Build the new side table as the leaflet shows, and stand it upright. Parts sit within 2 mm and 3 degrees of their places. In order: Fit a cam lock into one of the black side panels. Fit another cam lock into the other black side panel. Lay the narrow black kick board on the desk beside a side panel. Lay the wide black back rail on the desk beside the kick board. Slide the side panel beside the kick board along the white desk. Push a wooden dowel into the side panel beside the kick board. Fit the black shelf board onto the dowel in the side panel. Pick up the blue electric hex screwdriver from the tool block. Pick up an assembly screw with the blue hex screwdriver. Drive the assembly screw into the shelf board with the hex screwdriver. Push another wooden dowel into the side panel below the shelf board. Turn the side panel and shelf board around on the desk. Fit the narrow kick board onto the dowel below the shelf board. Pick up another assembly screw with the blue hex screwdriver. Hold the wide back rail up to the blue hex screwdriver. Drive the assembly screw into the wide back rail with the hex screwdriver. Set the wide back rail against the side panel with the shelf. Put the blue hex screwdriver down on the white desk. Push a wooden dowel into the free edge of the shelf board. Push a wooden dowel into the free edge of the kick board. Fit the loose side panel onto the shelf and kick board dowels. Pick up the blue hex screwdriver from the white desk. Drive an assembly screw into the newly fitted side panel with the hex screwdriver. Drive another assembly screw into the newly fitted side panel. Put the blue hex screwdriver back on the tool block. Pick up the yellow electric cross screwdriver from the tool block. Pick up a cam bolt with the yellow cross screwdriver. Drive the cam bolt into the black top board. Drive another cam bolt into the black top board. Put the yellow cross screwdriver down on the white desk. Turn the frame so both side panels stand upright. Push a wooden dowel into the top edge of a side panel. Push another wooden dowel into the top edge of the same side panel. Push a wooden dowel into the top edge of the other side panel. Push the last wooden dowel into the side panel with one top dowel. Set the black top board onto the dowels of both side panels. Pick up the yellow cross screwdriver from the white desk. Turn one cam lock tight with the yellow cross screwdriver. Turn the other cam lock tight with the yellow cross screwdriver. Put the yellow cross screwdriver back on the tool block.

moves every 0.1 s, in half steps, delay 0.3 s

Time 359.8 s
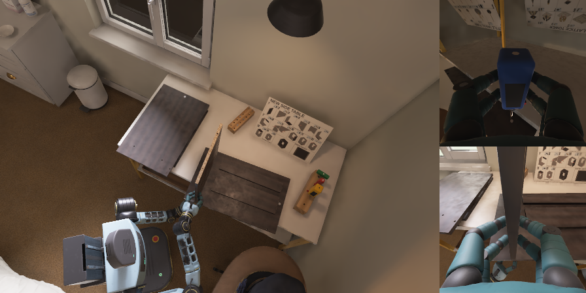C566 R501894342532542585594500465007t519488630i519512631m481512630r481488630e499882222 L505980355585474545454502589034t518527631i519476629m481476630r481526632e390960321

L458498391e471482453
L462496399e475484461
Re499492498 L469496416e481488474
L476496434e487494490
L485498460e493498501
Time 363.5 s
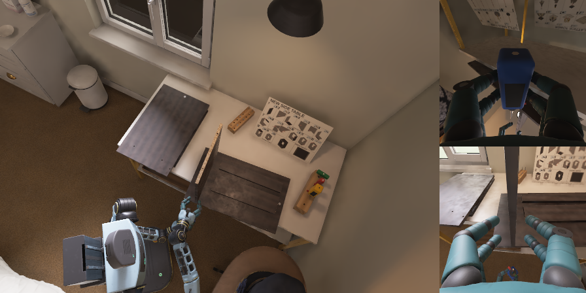C566 R496887330532542585594500465040t519472631i519528631m481528631r481472631e499879212 L493981324585474545454502589034t518527631i519476629m481476630r481526632e381956308

hold
hold
R497496497 L500494500
R496490498e500492500 L500490500e500492500
R497482500e500484500 L500482500e500484500
R497474500e500476500 L499472498e500474500
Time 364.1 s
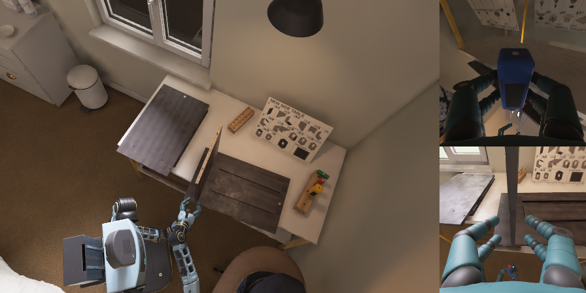C566 R496887329532542585594500465040t519472631i519528631m481528631r481472631e499878210 L493981324585474545454502589034t518527631i519476629m481476630r481526632e381956308

R499466498e500468500 L497464500e500466500
R499458498e500460500 L497456500e500458500
R499450498e500452500 L500450500e500450500
R497442500e500446500 L500442500e500446500
R497436500e498440501 L500434500e497442497
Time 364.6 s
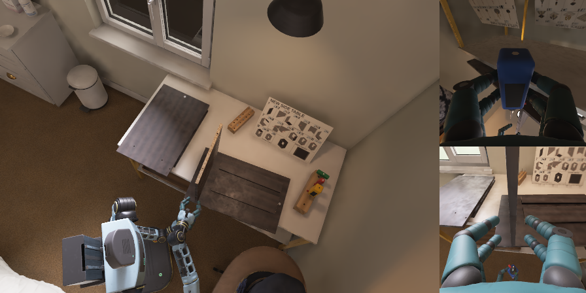C566 R496883329532542585594500465040t519472631i519528631m481528631r481472631e499874210 L493977324585474545453502589034t518527631i519476629m481476630r481526632e381952308

R497434500e498440501 L499432498e496442498
R499436498e498442501 L497434500e496442498
R499438498e500444500 L499438498e497444500
R499444498e500446500 L500444500e500446500
R497446500e500446500 L500444500e502446499
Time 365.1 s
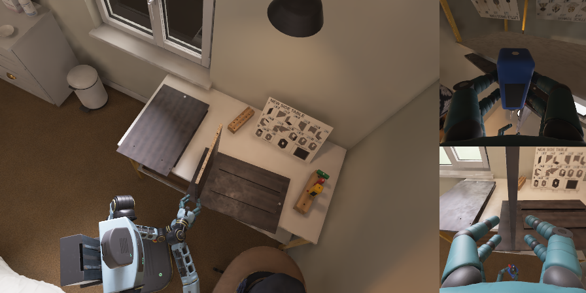C566 R496871329532542585594500465040t519472631i519528631m481528631r481472631e499863211 L493965324585474545454502589034t518527631i519476629m481476630r481526632e381941308

R497446500e500446500 L500444500e502446499
R497442500e500446500 L498442501e500444500
R499444498e500446500 L497444500e501444502
R499444498e500444500 L497442500e501444502
R499442498e500444500 L499440498e500444500
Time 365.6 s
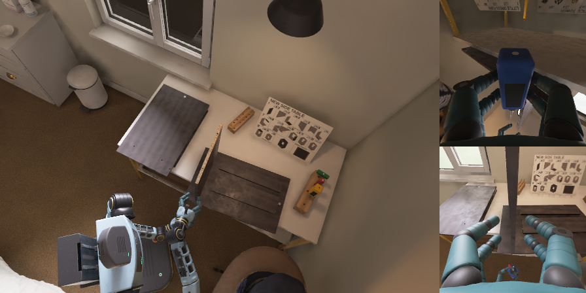C566 R496859329532542585594500465040t519472631i519528631m481528631r481472631e499852211 L493953324585474545454502589034t518527631i519476629m481476630r481526632e380930308

R497442500e500444500 L500440500e500444500
R497444500e500446500 L500444500e502444499
R497442500e500444500 L500442500t501459477i499552459m499552458r499445457e500444500
R497444500e500446500 L499442498e500444500
R499444498e500444500 L499442498e500444500
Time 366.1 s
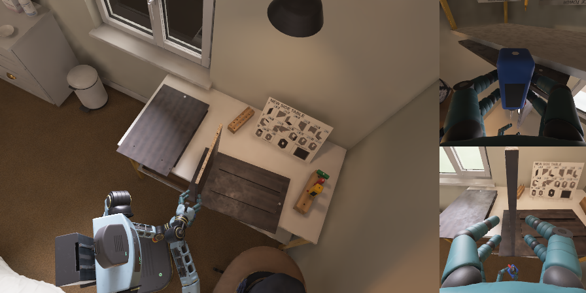C566 R496847329532542585594500465040t519472631i519528631m481528631r481472631e499840210 L493942324585474545454502589034t518527631i519476629m481476630r481526632e380919308

R497442500e500444500 L497442500e500444500
R499442498e500444500 L497442500e500444500
R497444500e500446500 L498442501e500444500
R497442500e500444500 L499440498e500444500
R497444500e500446500 L500442500e500444500
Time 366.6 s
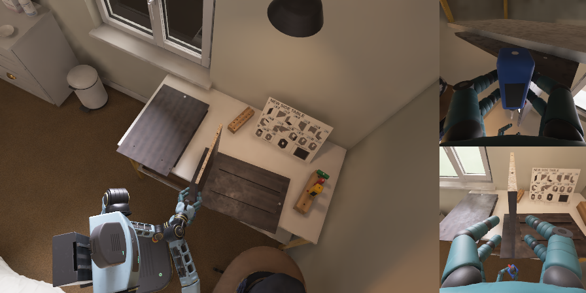C566 R496836329532542585594500465040t519472631i519528631m481528631r481472631e499829211 L493930324585474545453502589034t519526631i519476629m481476630r481526632e380907308

R499444498e500446500 L499444498e503446500
R497444497e500446500 L499444498e500446500
R497446497e500446500 L499444498e500446500
R496444498e500446500 L499442498e500446500
R497446500e500446500 L498444501e501446502
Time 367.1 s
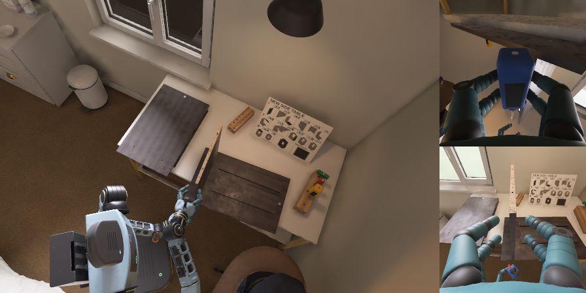C566 R496825329532542585594500465040t519472631i519528631m481528631r481472631e499818211 L493919324585474545453502589034t519526631i519476629m481476630r481526632e380896308

R497444500e500446500 L498444501e501446502
R497446500e500446500 L498444501e501446502
R497446500e500446500 L499444498e502446499
R497444500e500446500 L499442498e502446499
R497442500e500446500 L499442498e500446497
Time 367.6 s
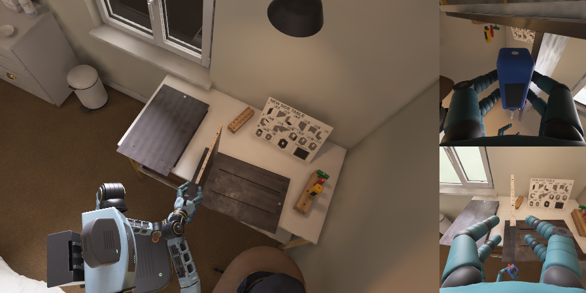C566 R496814329532542585594500465040t519472631i519528631m481528631r481472631e499806211 L493908324585474545454502589034t519526631i519476629m481476630r481526632e380885308

R499446498e500448500 L497446500e500446500
R499446498e500448500 L497446500e500446500
R499446498e500448500 L497446500e501446502
R496444498e500446500 L500444500e501446502
R496446498e500446500 L499444498e503446500
